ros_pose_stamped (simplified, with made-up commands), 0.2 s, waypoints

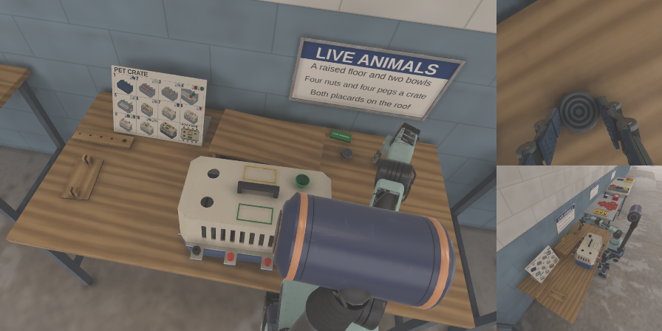R 756 -236 36, 27 -7 -96, -25 -97 0, 52. Base. Camera -223 267 1192, 58 6 -81, 18 -98 5
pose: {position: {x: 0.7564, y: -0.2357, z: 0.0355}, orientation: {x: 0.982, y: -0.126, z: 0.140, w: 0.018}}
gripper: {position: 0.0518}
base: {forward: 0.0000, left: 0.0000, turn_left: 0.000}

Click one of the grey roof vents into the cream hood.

pose: {position: {x: 0.7564, y: -0.2357, z: 0.0357}, orientation: {x: 0.982, y: -0.126, z: 0.140, w: 0.018}}
gripper: {position: 0.0423}
base: {forward: 0.0000, left: -0.0001, turn_left: 0.000}
